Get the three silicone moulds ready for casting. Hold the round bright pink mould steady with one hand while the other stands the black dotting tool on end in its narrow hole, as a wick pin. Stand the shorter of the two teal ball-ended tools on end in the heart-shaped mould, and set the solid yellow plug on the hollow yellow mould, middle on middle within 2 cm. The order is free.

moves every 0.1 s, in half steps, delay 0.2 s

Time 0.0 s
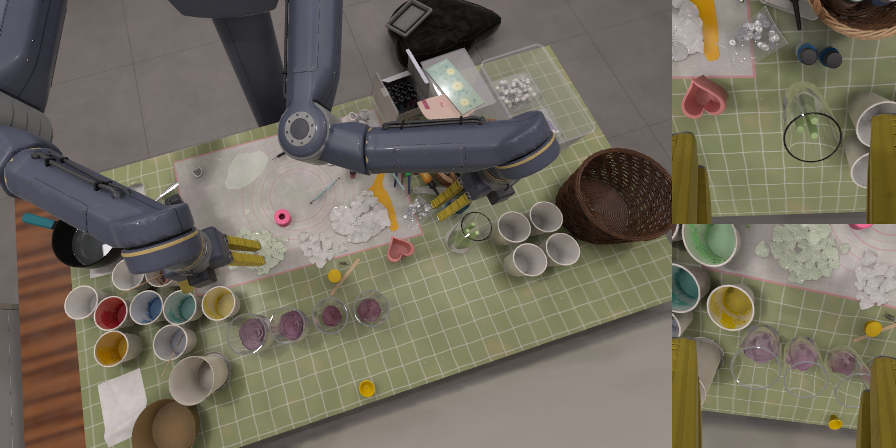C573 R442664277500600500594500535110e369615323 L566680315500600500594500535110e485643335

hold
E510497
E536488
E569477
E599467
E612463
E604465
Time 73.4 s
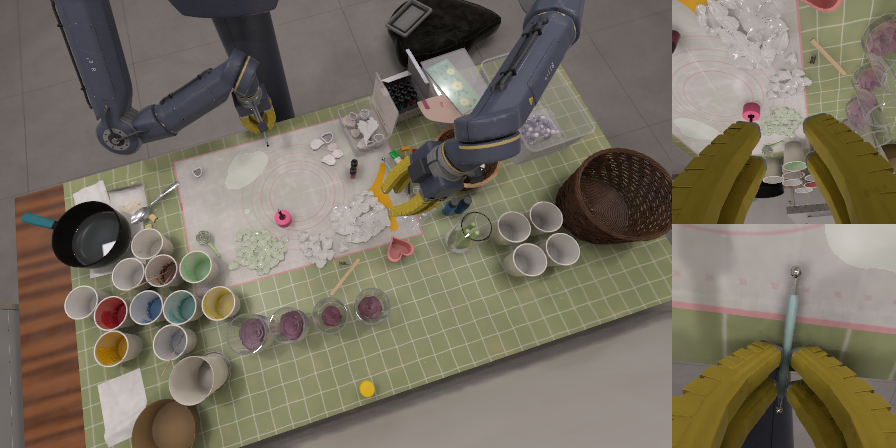C573 R438734398500600500404500470006e358696372 L526671312454588490521500402031e594619394

R499502497500500500513
hold
hold
hold
hold
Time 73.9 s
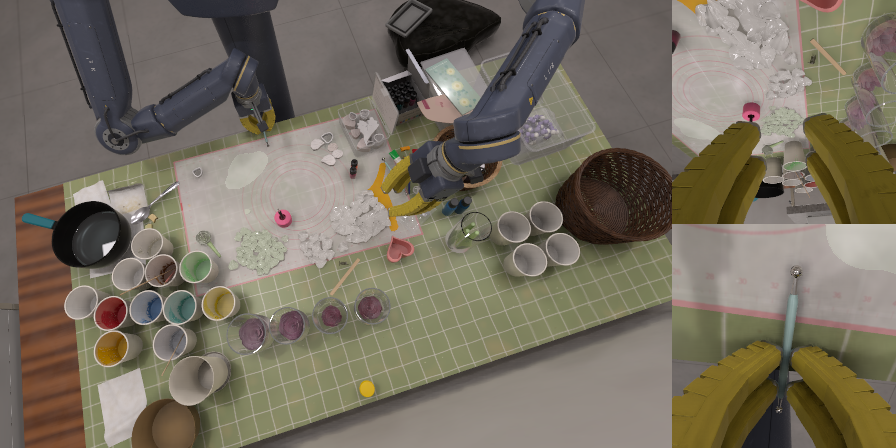C573 R437734398500600500405500470010e357696373 L526670312454588490521500402031e594619394

hold
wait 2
R500502500
R499496502
R497494512
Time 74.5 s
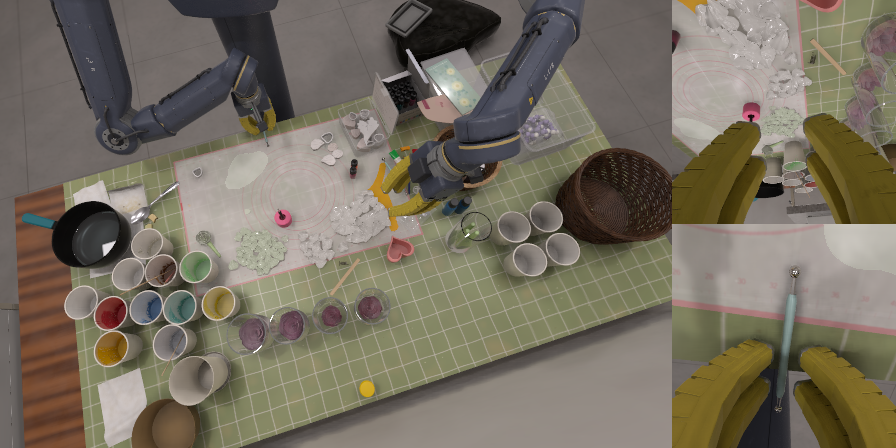C573 R437734398500600500405500470018e357696372 L526670312454588490521500402031e594619394

R493494524
R491500530
R492506526
R494508515e499510516
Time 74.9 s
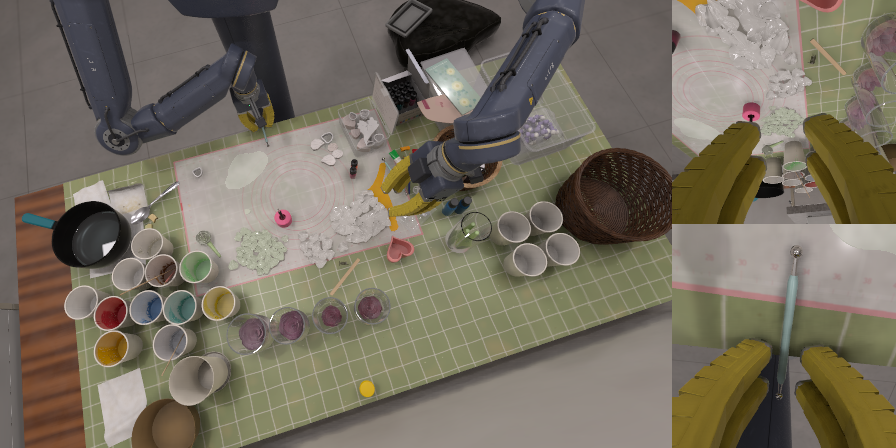C573 R436733401500600500405500470021e358696372 L526671312454588490521500402031e594619394

R498508506e498508513
R499508502e499506509
Re499502504
hold
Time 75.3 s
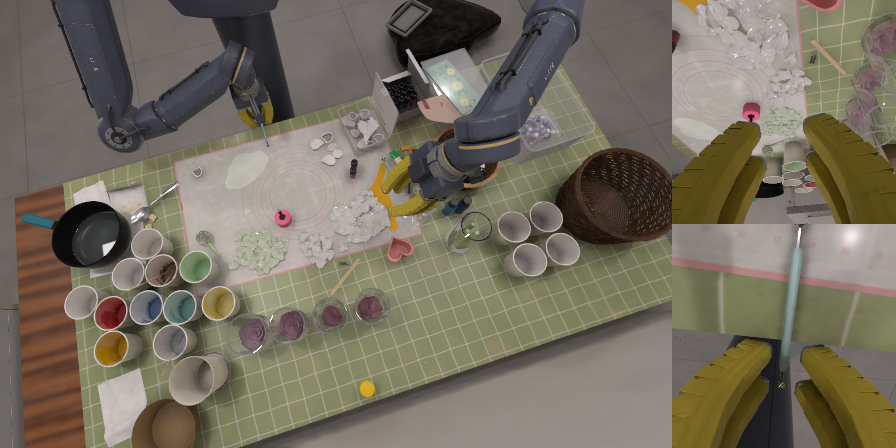C573 R435735404500600500405500470021e357697375 L526671312454588490521500402031e594619394

hold
R500500500500500500479
hold
hold
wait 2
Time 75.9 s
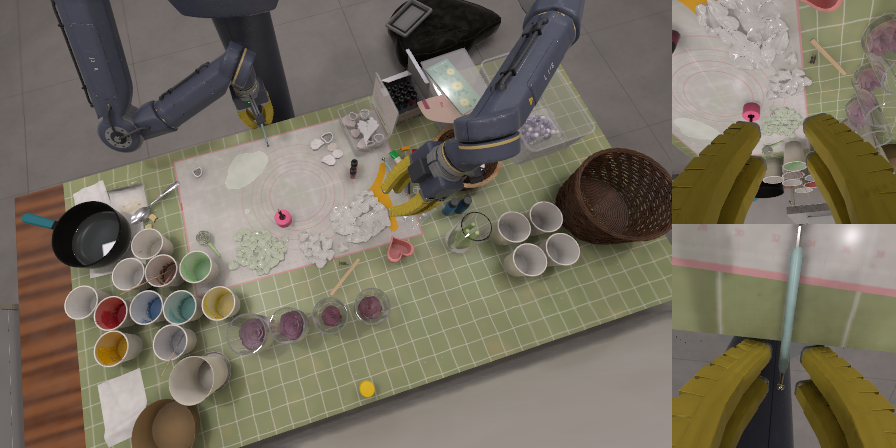C573 R435735404500600500405500470020e357697375 L526671312454588490521500402031e594619394

hold
hold
hold
R500496500
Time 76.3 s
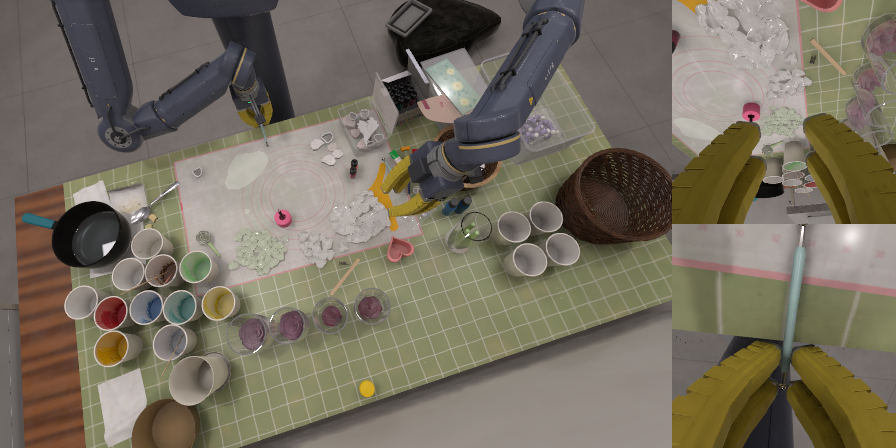C573 R435735404500600500405500470005e357697375 L526671312454588490521500402031e594619394

R500490500
R502480497
R504468491
R506458480e531452427
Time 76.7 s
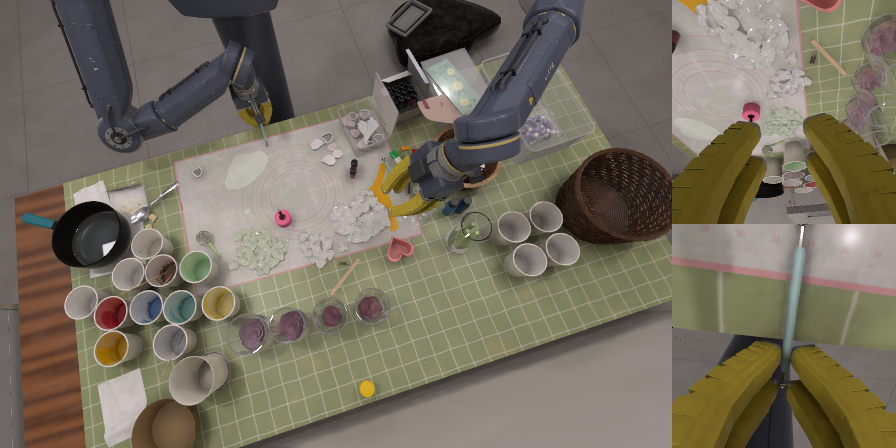C573 R435734404500600500405500470005e357697374 L526671312454588490521500402031e594619394

R509452472e536440415
R509458472e528450434
R507472483e516472465
R503488492e507488486
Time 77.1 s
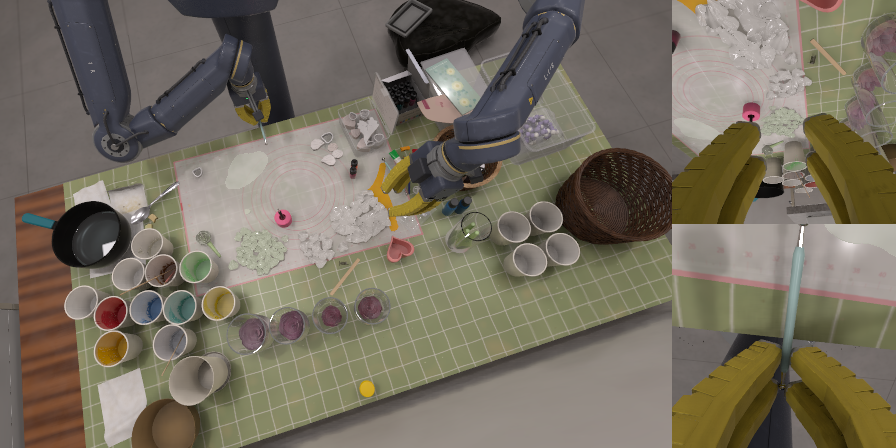C573 R436727401500600499405500470004e362689362 L526671312454588490521500402031e594619394

Re502496497
hold
hold
R512488479497498498500
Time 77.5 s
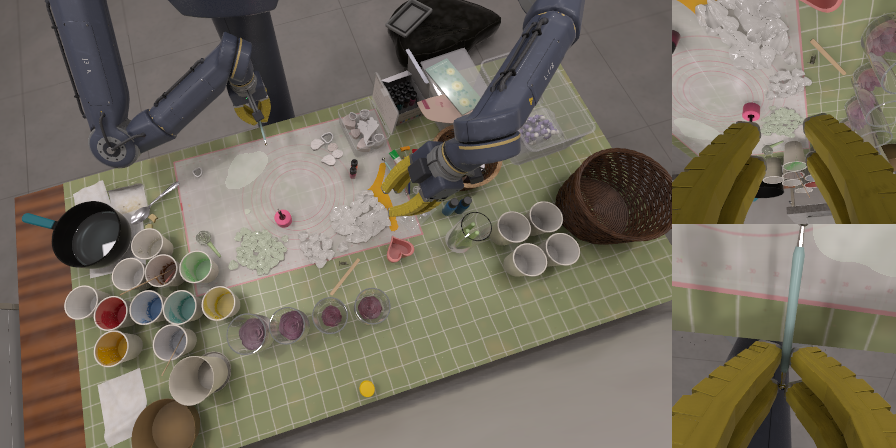C573 R437723398500600500405500470004e364685357 L526670312454588490521500402031e594619394

R525472459492496494500
R542458439488496492500e525470466
R550452427485494490500e527468468
R555448419482494488500e526468469
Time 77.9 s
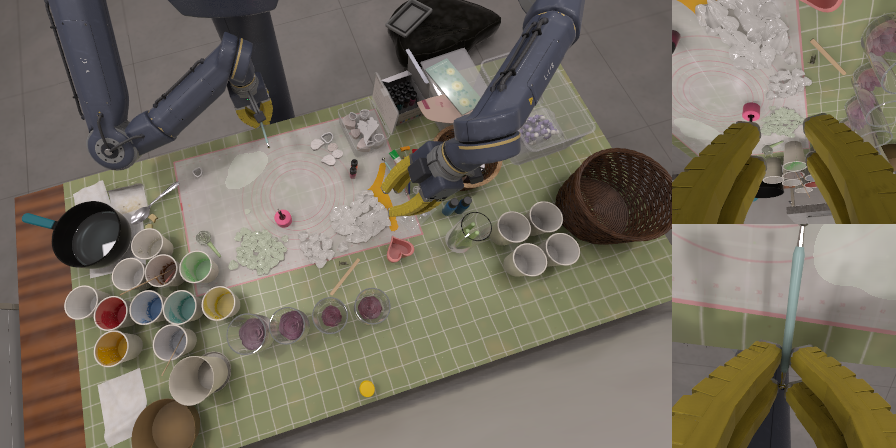C573 R441719393503600497405501468004e366682355 L526671312454588490521500402031e594619394

R555446416480494486500e524470472
R557450420480494486500e521480483
R560454420479492485500e519494494
R564460420474490482500e517514511
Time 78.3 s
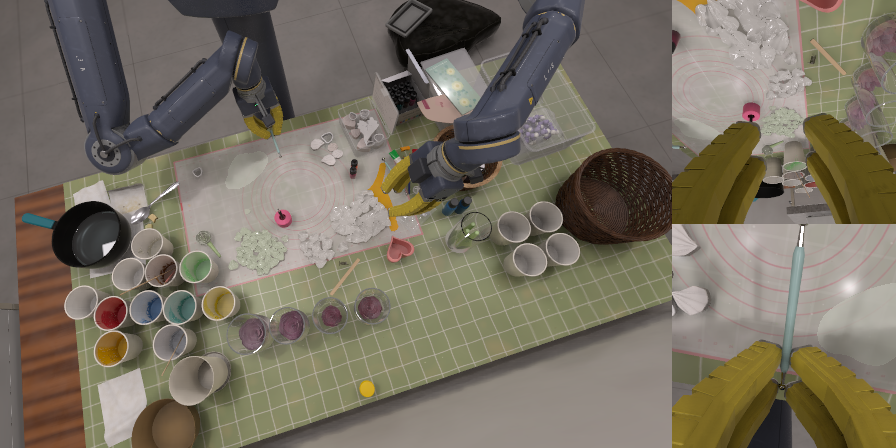C573 R452709377511598485407505464004e371676348 L526671312454588490521500402031e594619394

R568464421471490478500e515530527
R570468422470490477500e514538533
R570468422467490477500
R571468420465488476500
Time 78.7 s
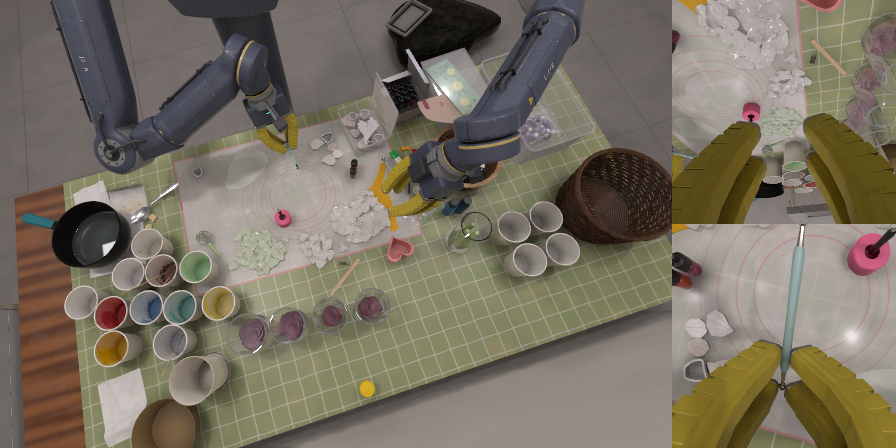C573 R465700360524592470410509457004e375677349 L526670312454588490521500402031e594619394

R571468420466488475500
R570468422468488476500
R569468424468488476500
R563474429468488476500
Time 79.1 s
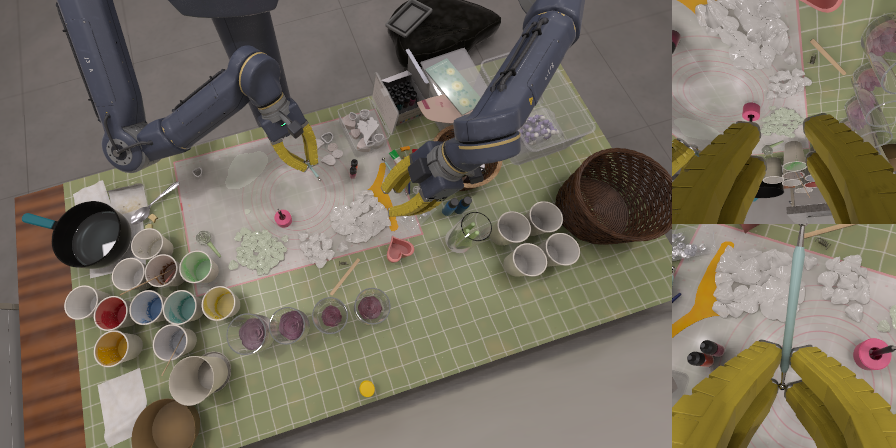C573 R479694344540579454416512448004e378679351 L526671312454588490521500402031e594619394

R554480438468488476500
R543488447468488476500
R536494454468488476500 L497500501
R531500458468486476500 L490500500500498500500
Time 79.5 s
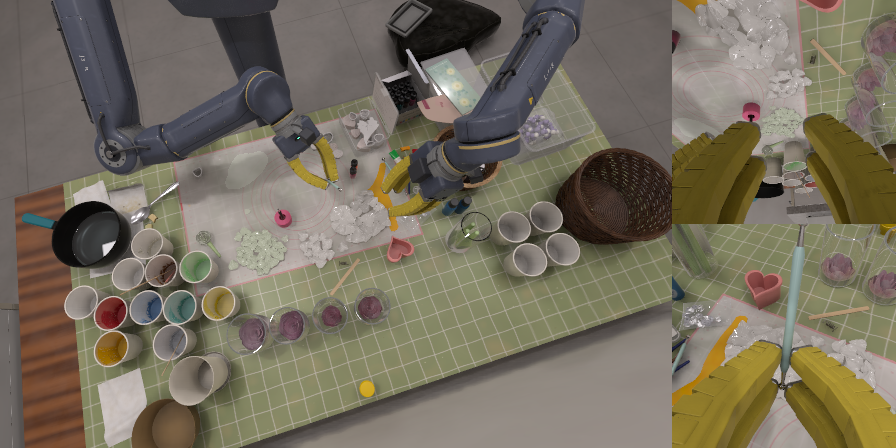C573 R492689330555560442422512439004e378674347 L525671312454588490521500402031e594619394

R531500461470486477500 L481500499
R531498461469488479500 L471498500
R530498463469488479500 L464498500
R530500463468488476500 L464498500499500497500
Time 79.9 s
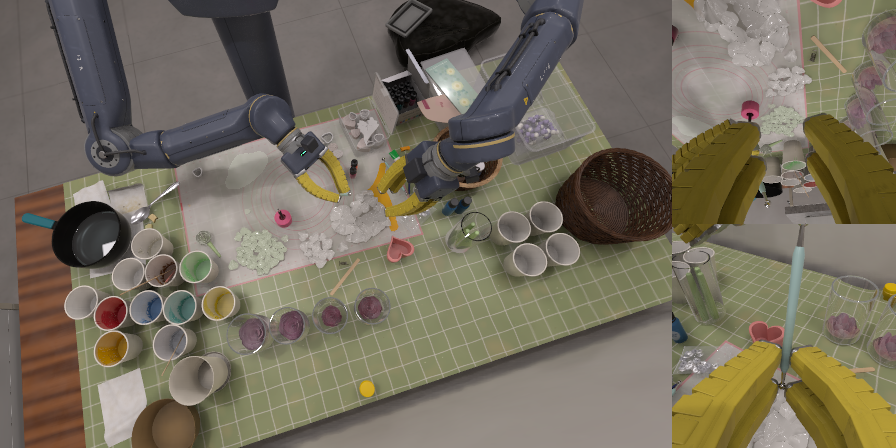C573 R499688321567538436429509430004e374673346 L523671312454588490522500402031e594620393

R529500461470488477500 L470500499
R528500466470488480500 L480500501
R524502472475488483500 L493500500
R516504484483492489500
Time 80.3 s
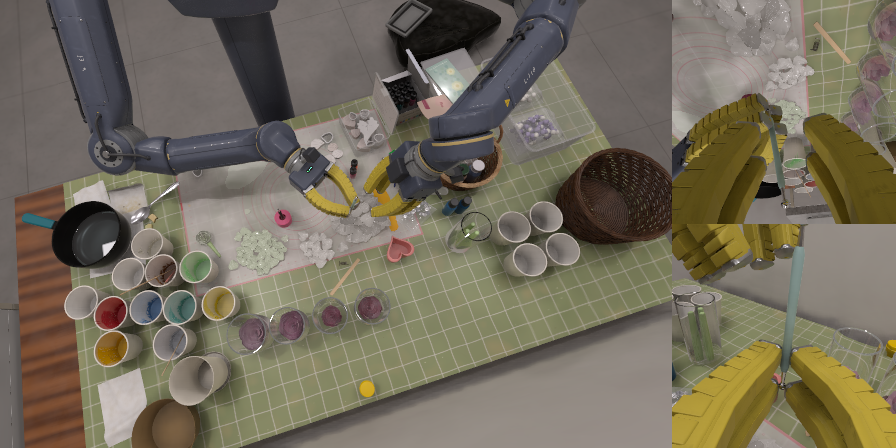C573 R505687312576513436435503424004e374675347 L516670312455589490522500402031e592620389

R508504491492496494500 L498500499
R504502498497498498500
hold
hold
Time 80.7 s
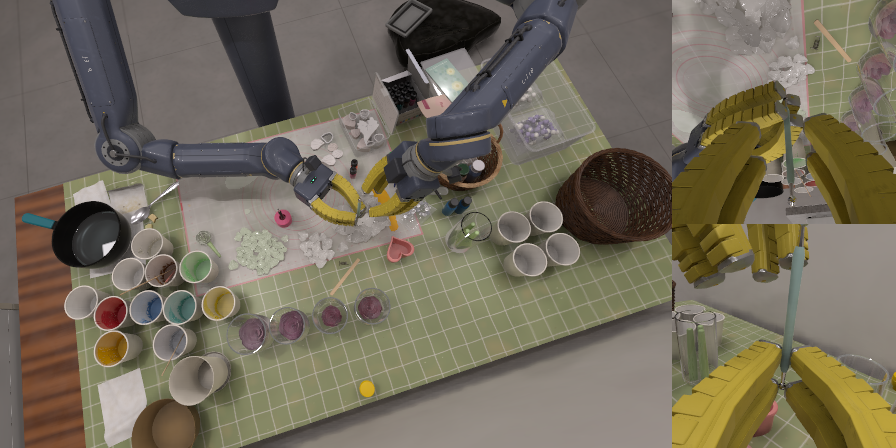C573 R508687309579501439439500421004e375678350 L516670312455589490522500402031e592620389

L492498497
L485498494
L478500493
L477500494
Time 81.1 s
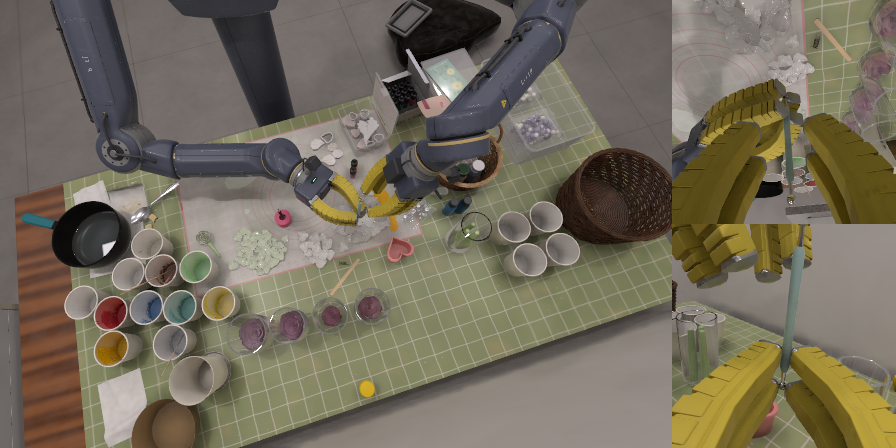C573 R508687309579500439439499421004e375678350 L515670312455589490522500402031e592620389

L483500496
L491500496
L497500498
hold
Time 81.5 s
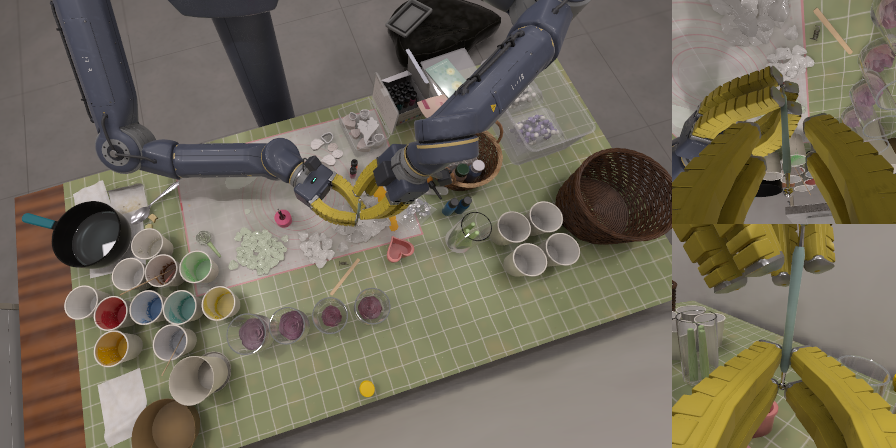C573 R508687309579500439439499421004e375678350 L511670311455589490522500402031e590621386

L500500500500498500469
hold
hold
hold
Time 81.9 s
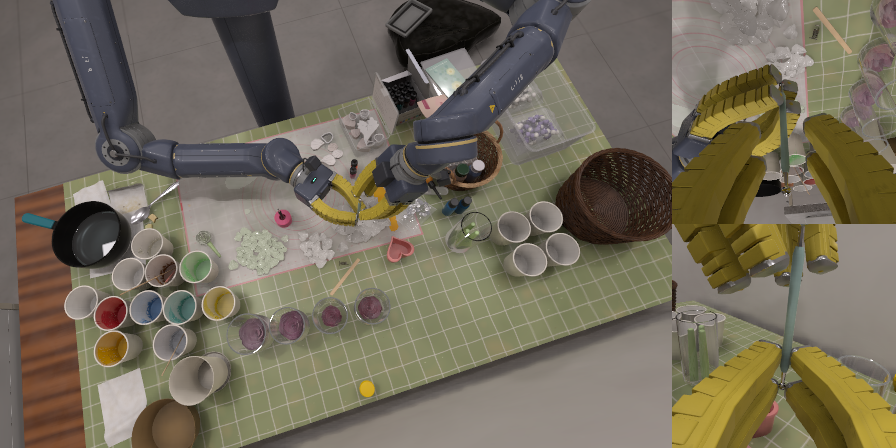C573 R508687309579501439439499421004e375678350 L511670310455589489523500403031e590621385

hold
hold
hold
hold
